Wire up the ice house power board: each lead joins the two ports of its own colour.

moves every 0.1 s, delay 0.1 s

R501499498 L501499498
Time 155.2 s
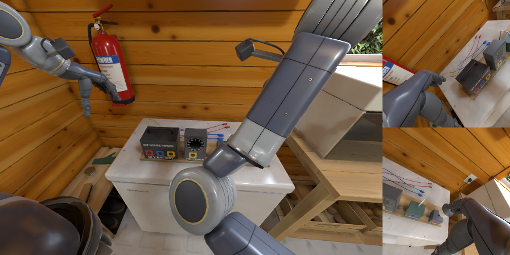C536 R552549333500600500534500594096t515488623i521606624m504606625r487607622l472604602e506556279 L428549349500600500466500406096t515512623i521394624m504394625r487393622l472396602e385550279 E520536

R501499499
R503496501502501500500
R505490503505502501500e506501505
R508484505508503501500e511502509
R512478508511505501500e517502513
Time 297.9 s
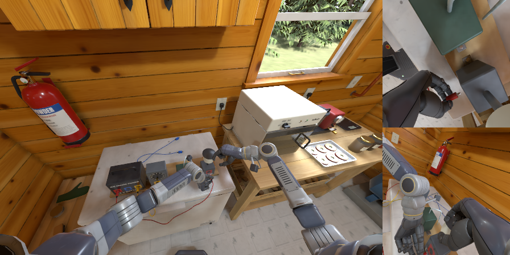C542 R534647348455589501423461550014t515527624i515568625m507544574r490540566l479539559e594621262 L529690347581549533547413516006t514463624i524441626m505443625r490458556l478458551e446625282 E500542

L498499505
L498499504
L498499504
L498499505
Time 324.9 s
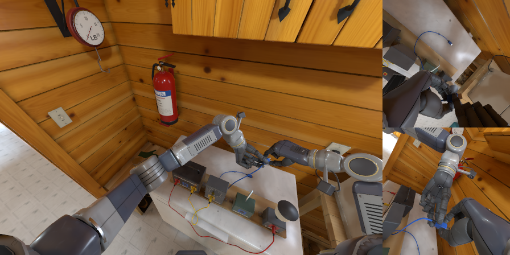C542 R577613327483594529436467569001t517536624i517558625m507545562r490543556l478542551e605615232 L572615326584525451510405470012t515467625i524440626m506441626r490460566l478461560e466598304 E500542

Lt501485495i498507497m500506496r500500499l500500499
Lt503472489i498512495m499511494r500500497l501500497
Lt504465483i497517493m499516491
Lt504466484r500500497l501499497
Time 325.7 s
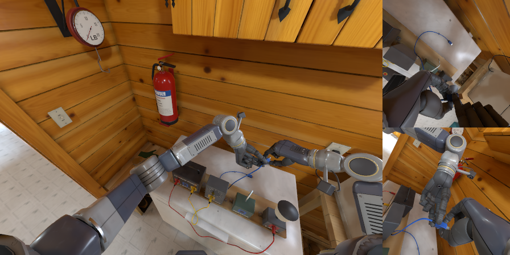C542 R577612327483594529436467569001t516536624i517558625m507545562r490543556l478542551e605615232 L572615326584524451510405470008t515465624i524441625m507443625r490460560l479460555e466598304 E500542

Lt503475490r500499497l500500498
Lt504474490i498514495l500499498
Lt504473489i498515494m498513493
Lt504472488m498514493r500499499l500499499
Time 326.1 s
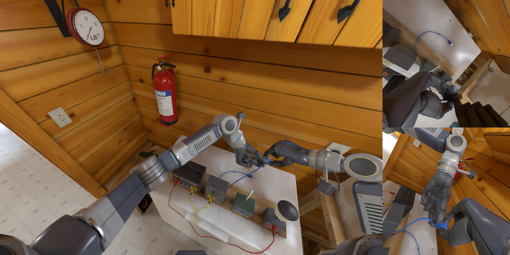C542 R577612327483594529436467569001t517536624i517558625m507545562r490543556l478542551e605615232 L572615326584524451510405470009t515465624i524441626m508443626r490459557l479460552e466598304 E500542

Ll500499499
Rt501509498i501491497 Lt504471487i497515494m498514493r499499499
Rt501500500i500499500 Lt504470487i497516494m498515493r499499499
Rt500499500i500502500 Lt504469487r500498499
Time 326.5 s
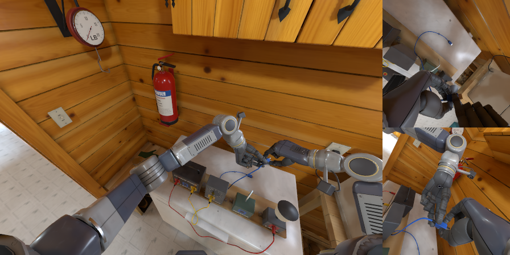C542 R577612327483594529436467569002t517535624i516558625m507545562r490543556l478542551e605615232 L572615326584524451510405470008t514465624i525441626m506443625r490458556l478458551e466598304 E500542

Rt500498500i500503500 Lt504469486m498515492
Rt500497500i500503500 Lt504468486i495517494m497516492r500499500
Rt499493500i499506500m500500502r500499502l500499501 Lt505467485i495517493
Rt499493500m500497504r500496503l501497503 Lm500516491
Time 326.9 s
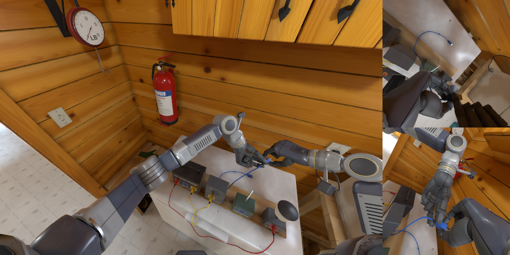C542 R577613327483594529436467569007t517532625i516562625m507545562r490543556l478542551e605615232 L572615326584524451510405470008t514465624i524441626m505443626r490457556l478458551e466598304 E500542

Rt499496500i499504500m500498507r500499505l501498505 Lt505467484i497518492
Rm500499507r500499503l500499503 Lt505466484i497519492m501516491
Rt499500500m500500503r500501505l500500502 Lm503510495
R501497500m500500502l500500502
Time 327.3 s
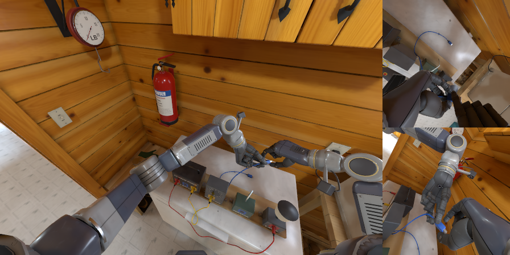C542 R577613327483594529436467569014t516526625i515567626m507543570r490541561l478539555e605615232 L572615326584524451510405470000t511460623i527440626m505450622r490457556l478458551e466598304 E500542

R506494503m500500502r500501503 Lt507473487i493519493m499507497
R509491504r500500502l501500502 Lt506478491i493516494m499504498
R509489503m499500502
R508487501t500501499m499500502r500499501l500500502 Lm500504499
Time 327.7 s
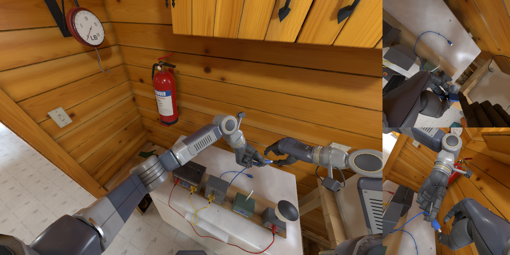C542 R580610329483594529436467569015t515526625i515567626m507543572r490541565l479539558e607613234 L572615326584524451510405470000t511460623i526438627m505452621r490457556l478458551e466598304 E500542

R506486498m500501502r500499501
R505485496
R504485496500501500500m500501501
R506493500499504500500 L493499504500499500500
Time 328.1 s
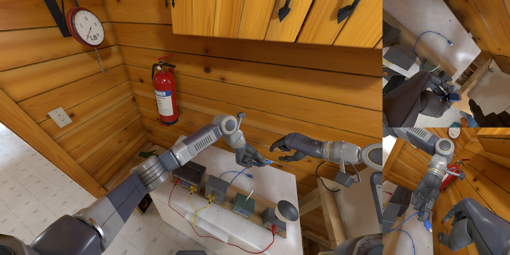C542 R583604329483594529436467569014t515526624i515567626m507543574r490540566l478539559e610609235 L572615326584524451510405470000t511461623i525438627m505453622r490457556l478458551e466598304 E500542

R508505504496509500500 L484498512500498500500
R509517508495513500500e498502497 L477497519500498499500
R508527511494515501500e495506496 L473497522500498499500
R508533512494517501500 L471497523500497500500
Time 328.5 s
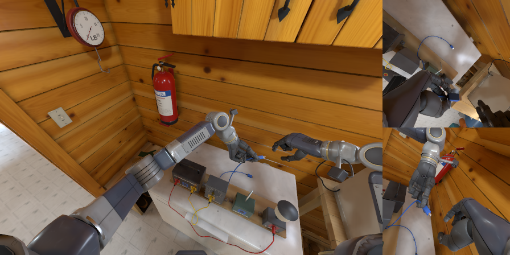C542 R588608332486596526448471580014t515526624i515567626m506544574r490540566l478539559e611608235 L565614333585524453511405471000t511461623i525438627m505453622r490457556l478458551e462599305 E500542

R509537513494517500500 L471497523500497500500
R509539513494517500500 L472497523501497500500
R508541514494517500500 L473497522
R507543515494517500500e489512506 L474497522500498500500
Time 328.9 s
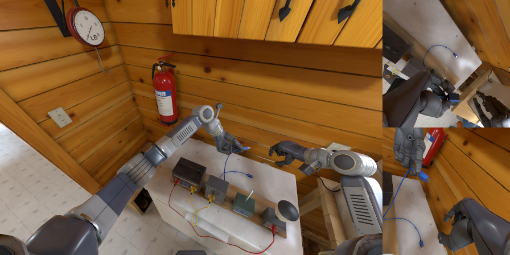C542 R592625338491598519471479593014t515526624i515567626m506544574r490540566l478539559e606614235 L553614344587524457512405471000t511461623i525438627m505453622r490457556l478458551e456599306 E500542

R507544515494516501500e489511507 L474497521500497500500
R507545515494516501500e488511510 L475497520500497500500
R507546515494517500500e488511512 L477497518500498500500
R507547515494516500500 L479498516500498500500
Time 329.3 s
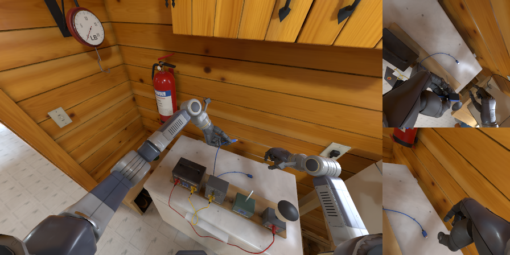C542 R596646344493599511495489599014t515526624i515567626m506544574r490540566l478539559e601619238 L542613353589524460513405472000t511461623i525438627m505453622r490457556l478458551e451597307 E500542

R507547515495516500500 L480497515500498500500
R507547515495516500500 L484497512500498500500
R507547514495515500500 L487498509
R507547514495514500500e495501523 L491499505
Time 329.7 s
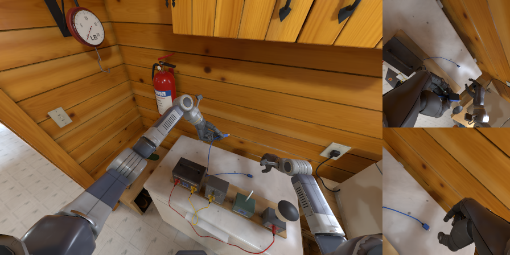C542 R600667351494600503519498598014t515526624i515567626m506544574r490540566l478539559e596623244 L535612360590524463514405472000t511461623i525438627m505453622r490457556l478458551e449595309 E500542

R507547514495514500500e497499526 L496499501
R507544512496513500500e496498527 Le498497501
R505539510497511500500
R504531508497508500500
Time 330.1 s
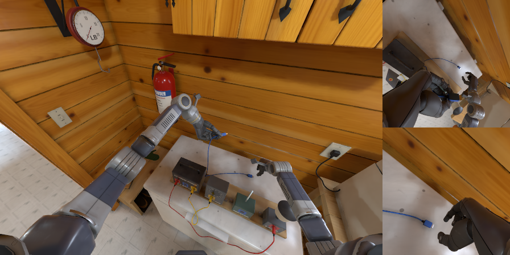C542 R603688357493600497538505592014t515526624i515567626m506544574r490540566l478539559e593624254 L533612361590524463514405472000t511461623i525438627m505453622r490457556l478458551e447594309 E500542

R502524505498505500500
R502514503500503499500
R501505500500502499500
hold
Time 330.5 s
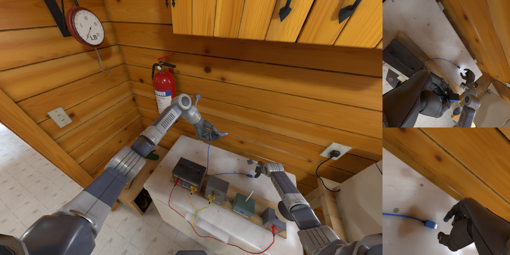C542 R604698359493600495544508589014t515526624i515567626m506544574r490540566l478539559e591623262 L533612361590524463514405472000t511461623i525438627m505453622r490457556l478458551e447594309 E500542

hold
hold
R495503502501496500500
R492507505501491500500
R492508505500490500500
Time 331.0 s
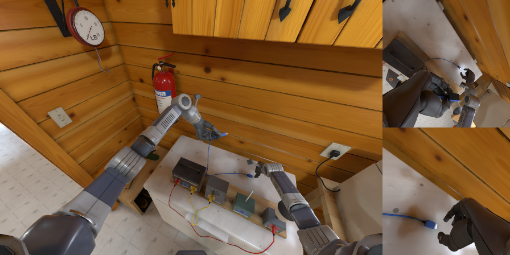C542 R604699360493600495543507590014t515526624i515567626m506544574r490540566l478539559e591623263 L533612361590524463514405472000t511461623i525438627m505453622r490457556l478458551e447594309 E500542

R493508504500491500500
R494510503500493500500
R495511501
R497510500501499500500
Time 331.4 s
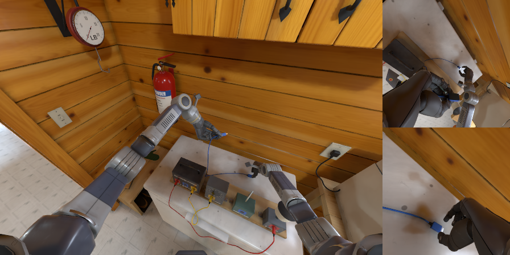C542 R601703362494600494530508595014t515526624i515567626m506544574r490540566l478539559e591621267 L533612361590524463514405472000t511461623i525438627m505453622r490457556l478458551e447594309 E500542

R498509499
R499507498
R499505499
hold
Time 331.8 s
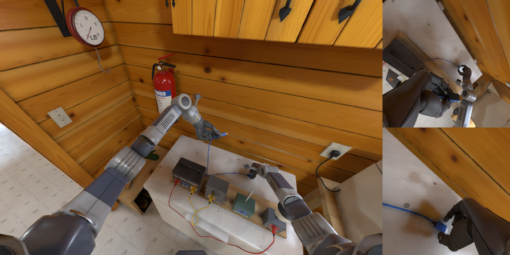C542 R600708362494600495529507595014t515526624i515567626m506544574r490540566l478539559e590621269 L533612361590524463514405472000t511461623i525438627m505453622r490457556l478458551e447594309 E500542

R499500498
hold
hold
Rt500503500i500496500
hold
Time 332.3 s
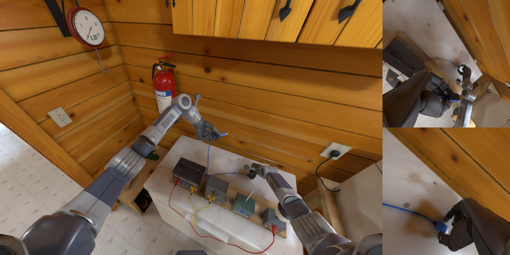C542 R601708363494600495529507595014t515526624i515567625m506544574r490540566l478539559e590621270 L533612361590524463514405472000t511461623i525438627m505453622r490457556l478458551e447594309 E500542

Rt500503501i500495500
Rt500503501i500495500
Rt500504500i500495500
Rt500505500i501494500
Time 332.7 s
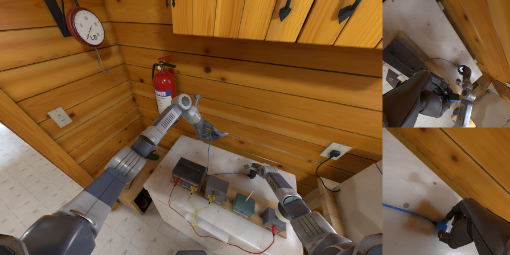C542 R601708363494600495529507595008t515530625i515562626m506544574r490540566l478539559e590621270 L533612361590524463514405472000t511461623i525438627m505453622r490457556l478458551e447594309 E500542

Rt500501500i501497500
Rt500507498i501492497m500500499r500500499
Rt501515495i502485494m500500497r500500497l501500497
Rt502520493i503482492
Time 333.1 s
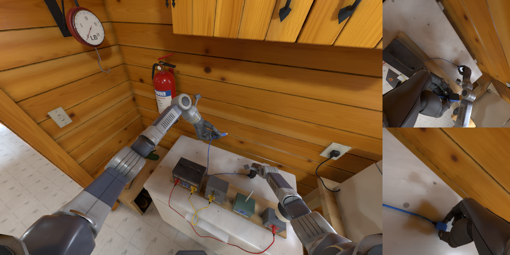C542 R601708363494600495529507595005t515532625i516559626m506544574r490540565l478539559e590621270 L533612361590524463514405472000t511461623i525438627m505453622r490457556l478458551e447594309 E500542

R498497498m500500497r500500497 L497497499
R499493498i503482493m500500497r500500497l501501498 L494493499
R499489499m500500497r500500497l501501498 L492491499501499500500
R499488498m500500497r500500497l500501498 L491491500
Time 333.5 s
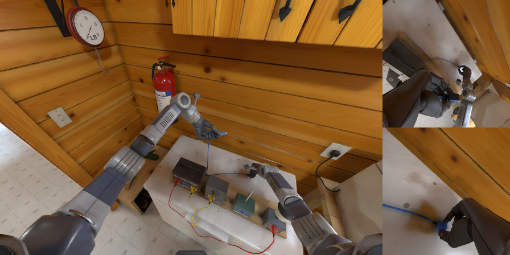C542 R600707362494600494529507595004t515533624i516559625m506544570r490540561l479540555e590621269 L532610361590524463514405472000t511461623i525438627m505453622r490457556l478458551e447593309 E500542

R498487498 L492493500500500500500
R499484498m500500497r500501497l500500498e507498496 L493495500
R498478497500499500500e508498492 L493496499
R499471495m500500497l500501498e507499488 L492495500
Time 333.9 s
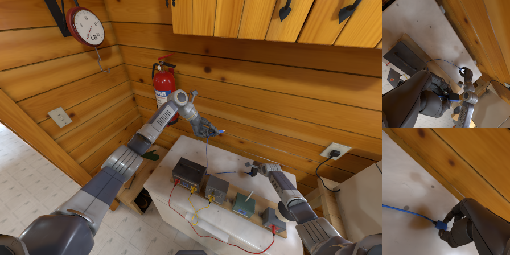C542 R600701362494600495529507595004t515533624i516559625m506544567r491541558l479540553e592621266 L529608362590525464515405472000t511461623i525438627m505453622r490457556l478458551e445592309 E500542

R497463492501499501500m500500497r499501499e507500484 L488494500500499501500
R496454490502498501500e508500482 L484493501
R495449488502498501500e508500482 L481493502500499500500
R495448487502497501500m500501499r500501499l500501499e508498485 L479494502500499500500
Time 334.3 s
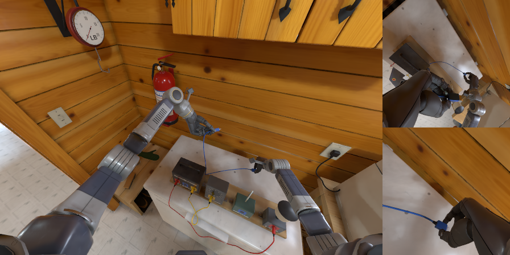C542 R599683359493600497527505596004t515533624i516559625m506544564r490542557l478541552e595622258 L524605363590525465516405472000t511461623i525438627m505453622r490457556l478458551e442592310 E500542

R495449486502497501500e508497486 L478496503500499501500
R495449485502497501500 L478497503500499501500
R495449483502496501500 L476498503
R494449482503495501500 L475498504500498501500
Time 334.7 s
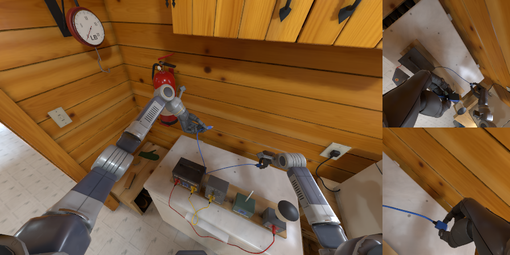C542 R597661353492600500523502597004t515533624i516559625m507545563r490542556l478542551e598621250 L515604365590526466517405473000t511461623i525438627m505453622r490457556l478458551e438591309 E500542

R493450481503495502500e510492490 L474499504
R493450480503495502500e512490492 L473500504500498501500
R493450479503495502500e512490493 L472501503
R493451479503495502500e512490494 L471501504499499501500
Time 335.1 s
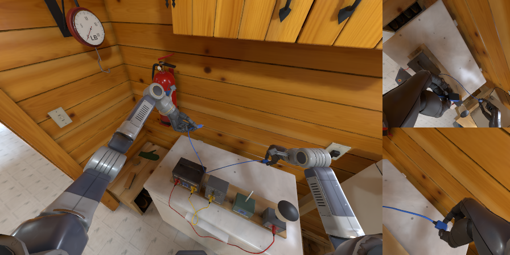C542 R595639345490599505516497599004t515533624i516559625m507545563r490542556l478542551e601619245 L504604368591528469519406473000t511461623i525438627m505453622r490457556l478458551e433592308 E500542

R493451479504495502500e513489495 L471502505499498501500
R493451478504495502500e514487496 L471502505500498501500
R493454478503495502500e514486498 L472502504
R494459481503496501500e513486500 L475501503500499501500
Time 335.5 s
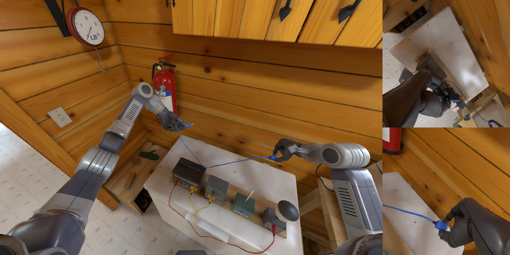C542 R592618336487599510509491599004t515533624i516559625m507545563r490542556l478542551e606615241 L491605370591528471521406475000t511461623i525438627m505453622r490457556l478458551e427591307 E500542

R495466485503497501500e511487501 L481501502
R496473489502497501500 L486500502500499501500
R497482493 L491500501
L496499499
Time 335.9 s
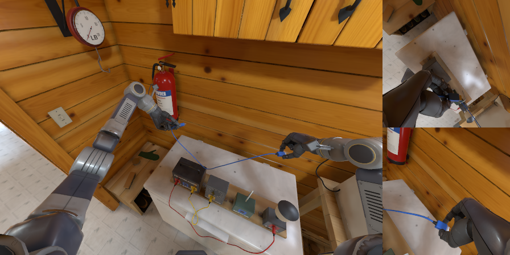C542 R591604330486598513504488599004t515533624i516559625m507545563r490542556l478542551e611609241 L484606372591529472523406475000t511461623i525438627m505453622r490457556l478458551e424590307 E500542

R499498499
hold
hold
hold
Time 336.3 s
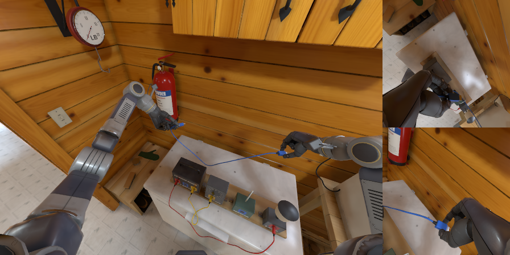C542 R590604330486598512504488599004t515533624i516559625m507545563r490542556l478542551e612608241 L483605372591530472523406475000t511461623i525438627m505453622r490457556l478458551e424590307 E500542

hold
R500500498
hold
hold
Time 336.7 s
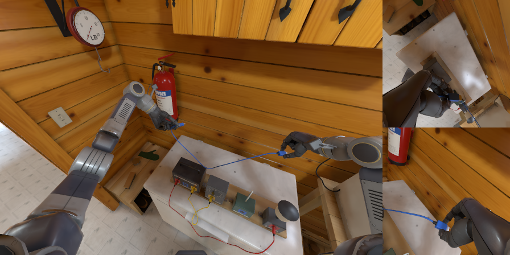C542 R591604330486598512504488599004t515533624i516559625m507545563r490542556l478542551e612608241 L483605372591530472523406475000t511461623i525438627m505453622r490457556l478458551e424590307 E500542

R499499499
hold
hold
hold
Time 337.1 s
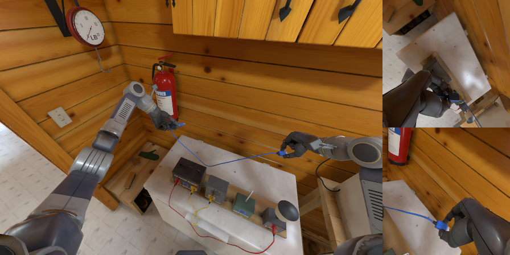C542 R591604330485598512504488599004t515533624i516559625m507545563r490542556l478542551e612608241 L483605372591530472523406475000t511461623i525438627m505453622r490457556l478458551e424590307 E500542

hold
hold
hold
hold
